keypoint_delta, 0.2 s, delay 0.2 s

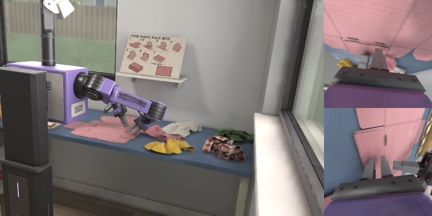R -140 600 1668, -62 73 29, -74 -67 12, 20. L -192 581 1725, 46 87 -14, 30 0 95, 0. Base. Camera 629, 2 25 97, 100 -7 0

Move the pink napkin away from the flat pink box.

R500505500504503498497498499 L512530497502500504499500496 B500500500
